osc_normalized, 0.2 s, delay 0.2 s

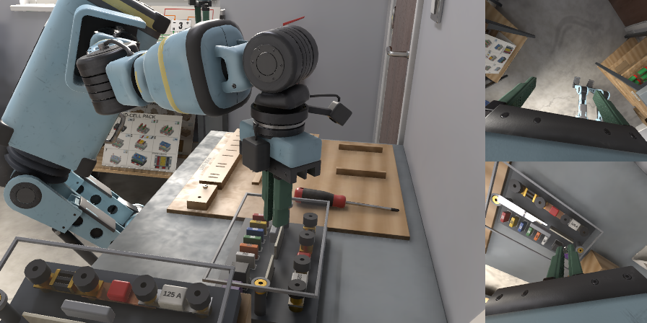R 240 -826 946, 0 1 -100, 27 -96 -1, 9. L 418 369 1046, 0 0 -100, 0 -100 0, 110. Base. Camera 31 -1338 1255, 28 88 -39, 95 -30 0

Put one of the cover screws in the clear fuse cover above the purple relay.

[-0.047, -0.058, -0.130, 0.008, -0.012, 0.107, 0.88, 0.000, 0.000, 0.000, 0.000, 0.000, 0.000, -1.00, 0.000, 0.000, 0.000]
